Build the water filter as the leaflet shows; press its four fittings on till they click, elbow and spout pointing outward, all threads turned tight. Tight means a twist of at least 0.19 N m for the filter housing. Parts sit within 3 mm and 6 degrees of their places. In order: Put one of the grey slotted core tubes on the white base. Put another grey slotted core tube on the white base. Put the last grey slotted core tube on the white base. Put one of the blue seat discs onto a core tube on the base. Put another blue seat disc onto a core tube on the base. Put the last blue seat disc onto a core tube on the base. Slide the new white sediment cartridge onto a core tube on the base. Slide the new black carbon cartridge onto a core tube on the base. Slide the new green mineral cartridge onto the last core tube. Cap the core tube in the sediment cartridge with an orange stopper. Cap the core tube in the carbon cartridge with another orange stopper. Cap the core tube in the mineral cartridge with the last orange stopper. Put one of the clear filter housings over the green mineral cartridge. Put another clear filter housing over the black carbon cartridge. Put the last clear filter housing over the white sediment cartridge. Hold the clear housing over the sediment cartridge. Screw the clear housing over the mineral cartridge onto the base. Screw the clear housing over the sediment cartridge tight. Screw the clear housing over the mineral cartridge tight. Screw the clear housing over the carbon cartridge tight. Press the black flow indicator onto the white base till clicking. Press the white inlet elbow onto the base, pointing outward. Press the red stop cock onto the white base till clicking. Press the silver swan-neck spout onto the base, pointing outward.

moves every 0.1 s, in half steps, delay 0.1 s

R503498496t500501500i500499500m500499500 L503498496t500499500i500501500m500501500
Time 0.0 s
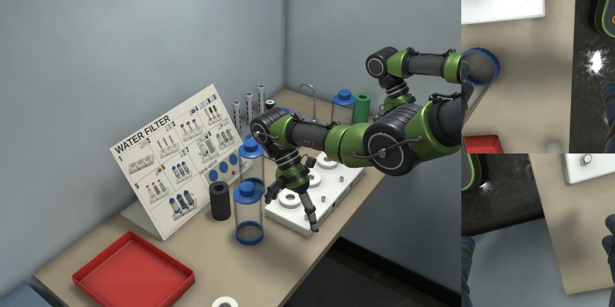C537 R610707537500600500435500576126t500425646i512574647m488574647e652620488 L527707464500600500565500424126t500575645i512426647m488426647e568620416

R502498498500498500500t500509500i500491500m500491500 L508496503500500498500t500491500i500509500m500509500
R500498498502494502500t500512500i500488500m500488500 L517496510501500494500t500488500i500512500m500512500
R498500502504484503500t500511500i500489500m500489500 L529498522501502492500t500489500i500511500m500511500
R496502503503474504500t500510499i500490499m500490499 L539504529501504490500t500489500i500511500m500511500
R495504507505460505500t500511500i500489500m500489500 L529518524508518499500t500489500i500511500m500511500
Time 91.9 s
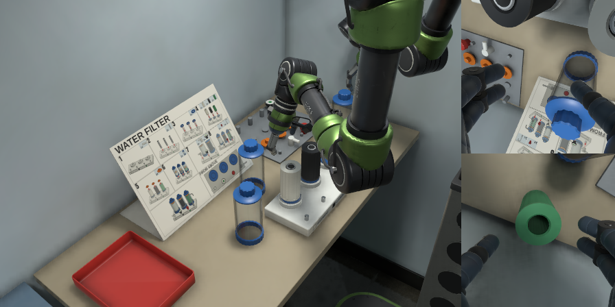C537 R607707615495600501401495516079t500451646i512547647m488547647e618640535 L524693522501590543450537422066t500542646i512459647m488459647e555643429

L442492478522368471500
L443490474522368471500
L445488471520368470500
L446484469518368470500
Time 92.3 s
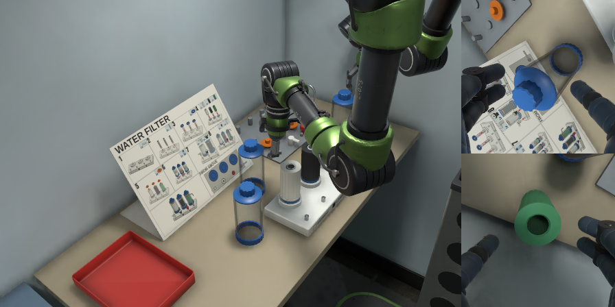C537 R607707615495600501401495516079t500451646i512547647m488547647e618640536 L515692520482586548517551416066t500542646i512459647m488459647e555643428

L446480467516368468500
L446476465513368465500
L444472464509370463500
L442468462503370460500
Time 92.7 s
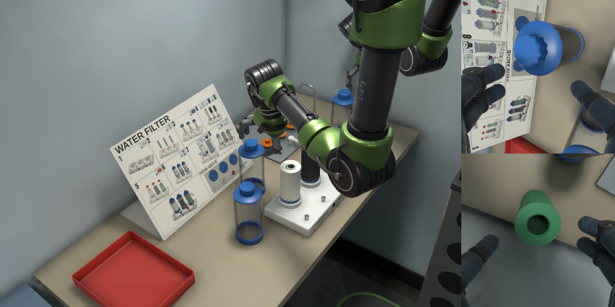C537 R607707615495600501401495516079t500451646i512547647m488547647e618640536 L506689515466587537575548454066t500542646i512459647m488459647e555643428

L442464462500370458500
L442462462498370457500
L443462460497370459500
L443462460497374463500
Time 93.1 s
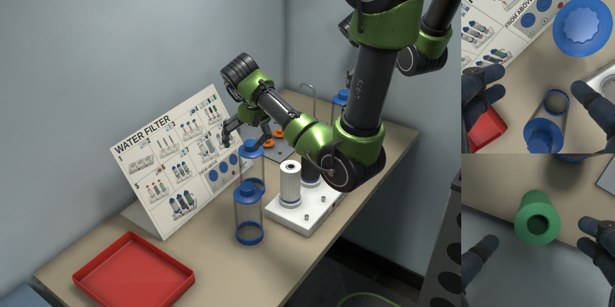C537 R607707615495600501401495516079t500451646i512547647m488547647e618640536 L497683509469594513594529516066t500542646i512459647m488459647e551643432

L445464460498378466500
L452468463502394472500
L461474471503410476500
L473482476504434482500
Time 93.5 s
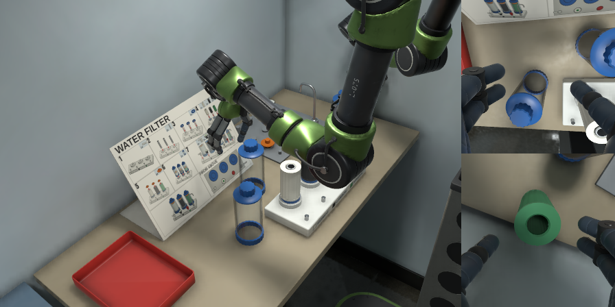C537 R607707615495600501401495516079t500451646i512547647m488547647e618640536 L488678503484599497570514570066t500542646i512459647m488459647e547642435

L482488484504454488500
L491492489503474494500
hold
hold
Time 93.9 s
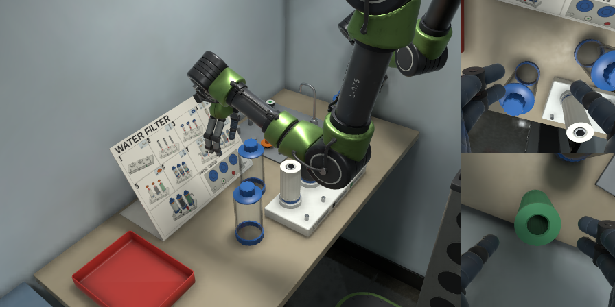C537 R607707615495600501401495516079t500451646i512547647m488547647e618640536 L486676501491600495551508586066t500542646i512459647m488459647e546642435

hold
L500500498
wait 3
R501498496
R499498496
hold
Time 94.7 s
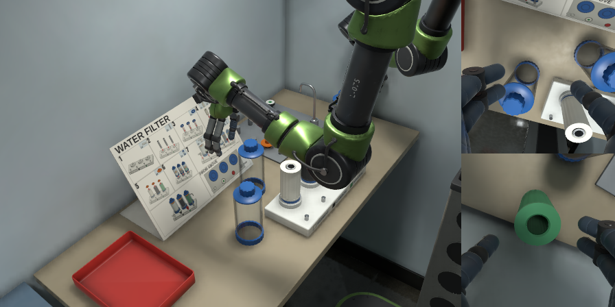C537 R607707615495600501401495516079t500451646i512547647m488547647e618640536 L485676501491600495550508586066t500542646i512459647m488459647e546642435

hold
hold
R500514498t500504500i500496500m500497500
R502528498500500498500t500505500i500495500m500496500
R502546498t500505500m500496500
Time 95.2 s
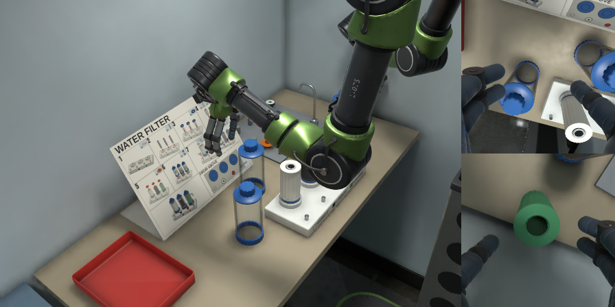C537 R606708615495600501401495516078t500452646i512547647m488547647e618640536 L485676501491600495550508586066t500542646i512459647m488459647e546642435

R502552498t500505500i500495500m500495500
R500552498t500505500i500495500m500495500
R500544498t500505500i500495500m500495500
R500532498t500505500i500495500m500495500
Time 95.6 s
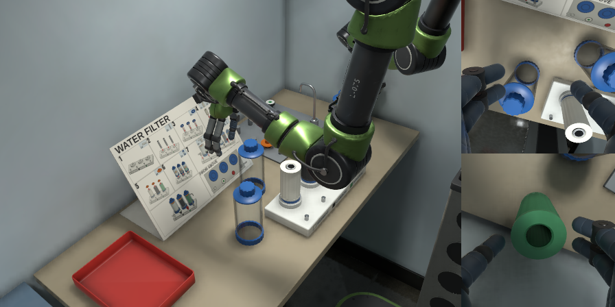C537 R607715615496600501401496516066t500458646i512541647m488542647e618639537 L485676501491600495550508586066t500542646i512459647m488459647e546642435

R500520498t500505500i500495500m500495500
R500510498t500505500i500495500m500495500
Rt500505500i500495500m500495500
Rt500505500i500495500m500495500
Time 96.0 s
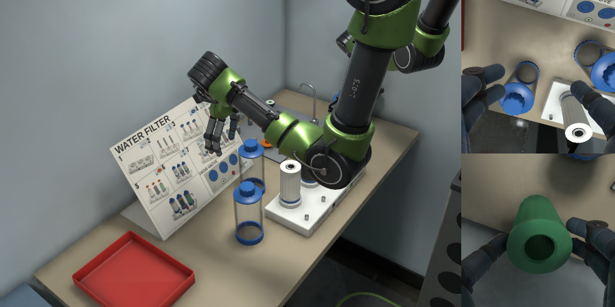C537 R606720615496600501401496516054t500464646i512535647m488536647e617639539 L486676501491600495550508586066t500542646i512459647m488459647e546642435

Rt500500499i500495500m500495500
Rt500501500i500499500m500499500
Rt500509498i500494498m500494498
Rt500519496i500488497m500488497
Rt500524493i500483496m500483496
hold
Ri500482496m500483496
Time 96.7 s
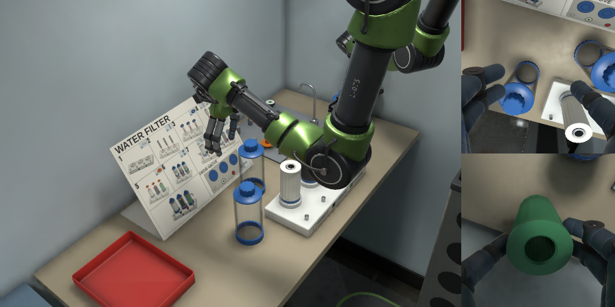C537 R606720615496600501401496516047t500468645i512532646m488532646e617639539 L486676501491600495550508586066t500542646i512459647m488459647e546642435

R500496498m500482496
R500484498
R502468498
R503446496
R503428492
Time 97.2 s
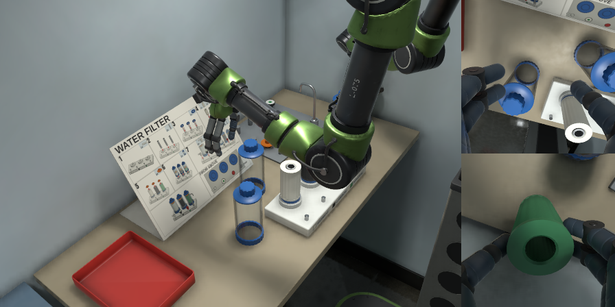C537 R606718615496600501401496516047t500468645i512532646m488532646e617639538 L485676501491600495550508586066t500542646i512459647m488459647e546642435

R505416474498492498500
R508410453498480498500
R510398423497464496500
R511386399495452495500
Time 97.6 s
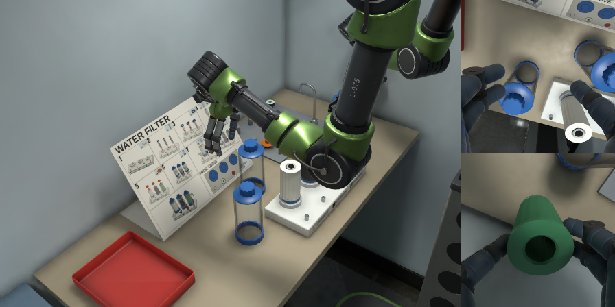C537 R607705611497600500401497511047t500468645i512532646m488532646e619640533 L486676501491600495550508586066t500542646i512459647m488459647e546642435

R503376381495440495500
R493372372495432495500
R467380369494420497500
R442392369496410499500
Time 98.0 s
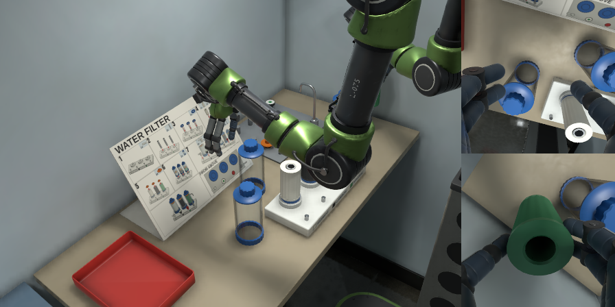C537 R607687594500600497402499479047t500468645i512532646m488532646e624643516 L486676501491600495550508586066t500542646i512459647m488459647e546642435

R411416375496402501500
R389436379497396506500
R375456379499392508500
R371472376499390510500
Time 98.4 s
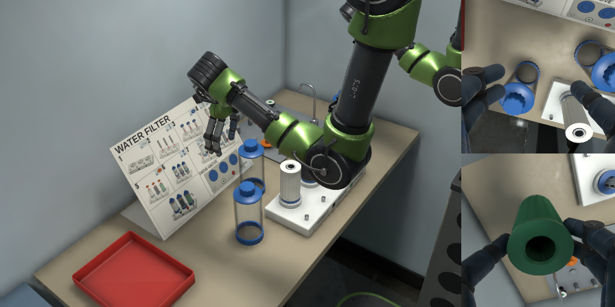C537 R594673575501600496426498433047t500468645i512532646m488532646e633642503 L485676501491600495550508586066t500542646i512459647m488459647e546642435

R375488375499390510500
R385500376499394508500
R402512388499406506500
R417520406499420504500
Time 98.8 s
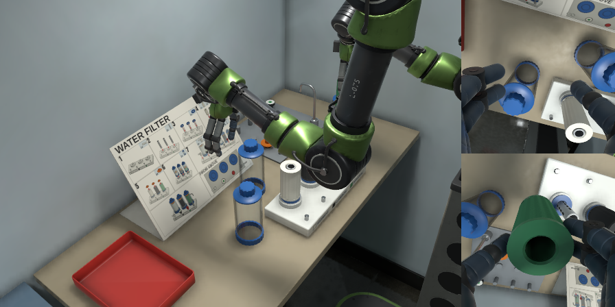C537 R575671556500600497474497403047t500468645i512532646m488532646e642641502 L485676501491600495550508586066t500542646i512459647m488459647e546642435

R440522432497440504500
R460520454498458502500
R477514475
hold
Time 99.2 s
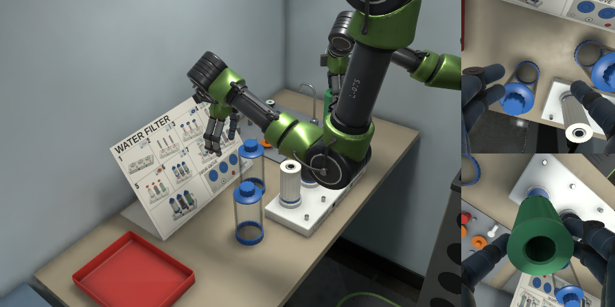C537 R565674546501600496506496400047t500468645i512532646m488532646e646641505 L485677501491600495550508586066t500542646i512459647m488459647e546642435

R495502493500496502500
L502498498
hold
hold
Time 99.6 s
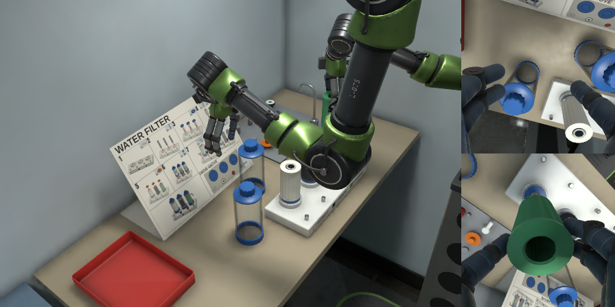C537 R564675545500600496509496401047t500468645i512532646m488532646e646641506 L485676501491600495550508586066t500542646i512459647m488459647e546642435

R502506500498500500500
R502514500
R502522500
R500526498
R502534498
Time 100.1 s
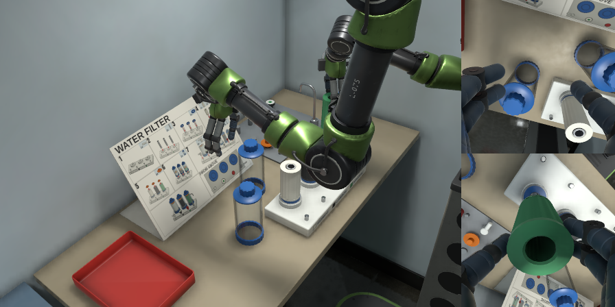C537 R564677545500600495509495401047t500468645i512532646m488532646e646641506 L485676501491600495550508586066t500542646i512459647m488459647e546642435

R502546498
R502564498
R500578500
R502588500
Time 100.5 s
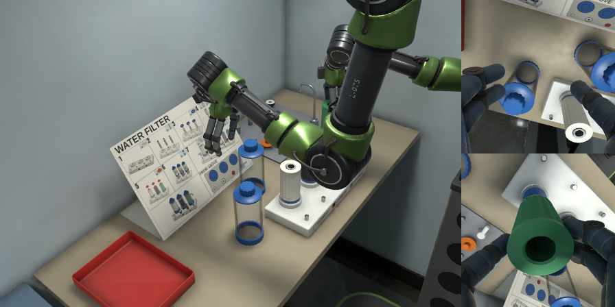C537 R564684545501600495509495401047t500468645i512532646m488532646e647640505 L485676501491600495550508586066t500542646i512459647m488459647e546642435

R502590500
R502580498
R502566498
R502548498
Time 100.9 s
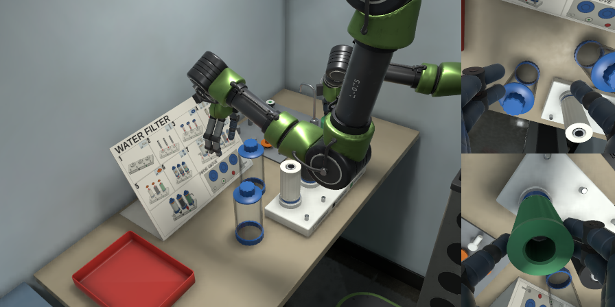C537 R564698545501600495509495401047t500468645i512532646m488532646e648640505 L485676501491600495550508586066t500542646i512459647m488459647e546642435

R502532498
R502518498
hold
hold
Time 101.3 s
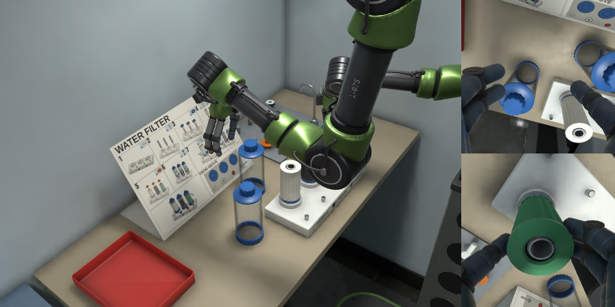C537 R564705545501600495509495401047t500468645i512532646m488532646e648640505 L485676501491600495550508586066t500542646i512459647m488459647e546642435

hold
Rt500516496i500486497m500486497
Rt500505499i500495499m500495499
R500496498t500499500i500501500m500501500
R500492498t500498500i500502500m500502500
R502482500t500497500i500503500m500503500
R500466500t500497500i500504500m500504500
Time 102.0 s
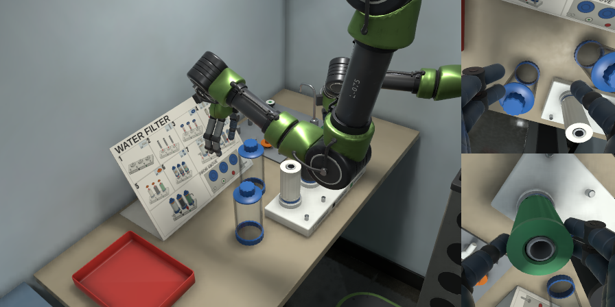C537 R564705545500600495509495401051t500465645i512534646m488534647e648640505 L485676501491600495550508586066t500542646i512459647m488459647e546642435

R491448505t500494500i500506500m500506500
R476434515498500498500i500504500
R440440539496500497500t500497501
R407460564494500497500
